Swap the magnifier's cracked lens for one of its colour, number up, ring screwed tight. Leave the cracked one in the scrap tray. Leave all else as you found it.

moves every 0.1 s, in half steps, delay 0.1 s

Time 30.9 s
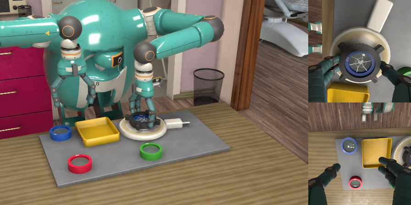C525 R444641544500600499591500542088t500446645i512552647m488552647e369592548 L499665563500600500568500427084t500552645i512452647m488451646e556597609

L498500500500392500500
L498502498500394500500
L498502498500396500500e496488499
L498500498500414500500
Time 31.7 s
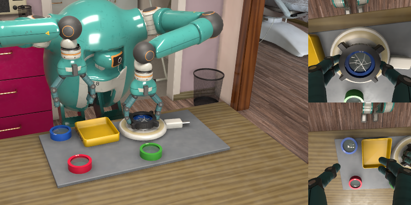C525 R444641544500600499591500541088t500446645i512552647m488552647e369592548 L499664563500600500596500527084t500552645i512452647m488451646e556594609

L500498498500500500500
hold
L500500500
L500498502
L500490502
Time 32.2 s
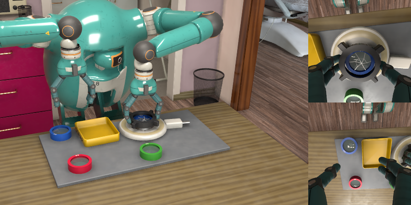C525 R444640544500600499591500542088t500446645i512552647m488552647e369592548 L499664563500600500596500527084t500552645i512452647m488451646e556593609

R502500500 L500480500
R516504504500494500500 L502466500
R535510511500484500500 L512456504
R560518519500474500500e556504480 L540464518
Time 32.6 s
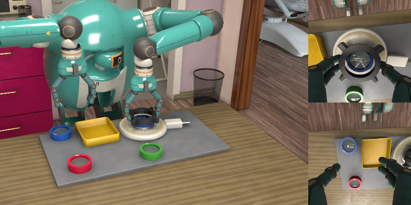C525 R446641545500600499590500545088t500446645i512552647m488552647e373593547 L499658563500600500596500527084t500552645i512452647m488451646e556590611

R579522526500466500500 L572480531
R588524530500462500500 L589490540
R588524530500462500500 L591494540
R585524527500462500500 L589498540e553494575
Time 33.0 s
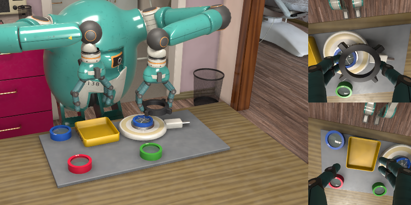C525 R463646551500600500576500566088t500446645i512552647m488552647e391596542 L514654570500600500596500527084t500552645i512452647m488451646e569589624

R585524527500462500500 L589498540e547490578
R586524530500462498500 L589498540
R586526530500464498500 L589500542
R587524528500464498500 L587498540
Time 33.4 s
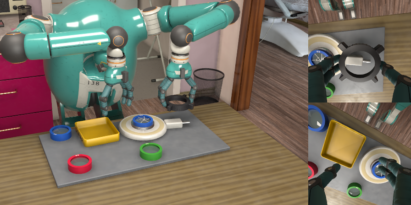C525 R479651556500600500557500582088t500446645i512552647m488552647e405599542 L531654578499600500596501527084t500552645i512452647m488451646e576588637

R585524529500464500500 L581496537
R565520522500470500500 L560498528
R544512515500480498500 L538498516
R521506505500490498500 L517498507
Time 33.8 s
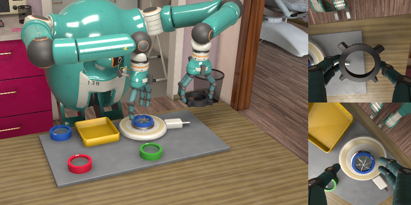C525 R497656562499600500533500595088t500446645i512552647m488552647e425603546 L548653586499600500596501527084t500552645i512452647m488451646e582588653

hold
R500500500 L500500500
hold
R500502500t500504500i500497500m500497500
R500510500t500508500i500496500m500496500
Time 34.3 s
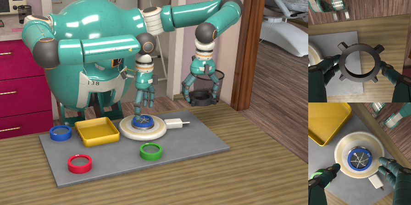C525 R499656563500600500530500595088t500446645i512552647m488552647e426603546 L550653587500600500596500527084t500552645i512452647m488451646e582588654

R498520502t500503500i500498500m500498500
R498528502t500506500i500496500m500496500e496508497
R500528502t500514500i500489500m500489500
R500524500t500501500i500498500m500498500
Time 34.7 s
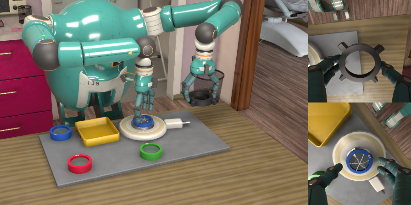C525 R499661563500600500530500595078t500453645i512548647m488548647e426605546 L550653587500600500596500527084t500552645i512452647m488451646e582589653

R500520500t500494500i500503500m500503500
hold
hold
hold
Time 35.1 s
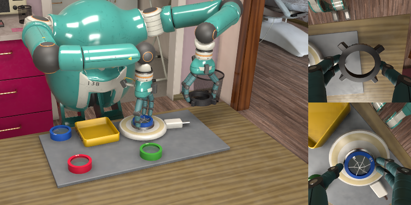C525 R499664563500600500530500595081t500450646i512548647m488548647e426607546 L550653587500600500596500527084t500552645i512452647m488451646e582589654

R500500500
Rt500506500i500496500m500496500
hold
Ri500496500m500496500
Ri500496500m500496500
Ri500495500m500495500
Rt500501500
Rt500504500i500495500m500495500
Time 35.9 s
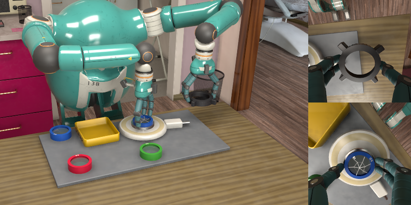C525 R499664563500600500530500595068t500456646i512541647m488541647e426607546 L550653587500600500596500527084t500552645i512452647m488451646e582589654

Rt500505500i500495500m500495500
Rt500500499i500495500m500495500
Rt500503500i500498500m500498500
Rt500509499i500495499m500495499
Rt500515499i500492499m500492499
Rt500515498i500491498m500490498
Rt500515498i500489498m500488498
Ri500488498
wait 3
R500502500
hold
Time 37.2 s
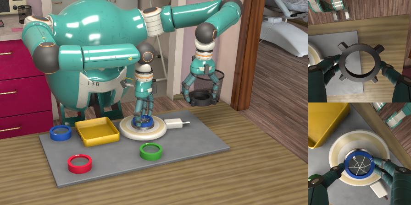C525 R499664563500600500530500595063t500459645i512539646m488539646e426607546 L550653587500600500596500527084t500552645i512452647m488451646e582589654

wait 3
R500490500
R500476500
R496458499
R486448496
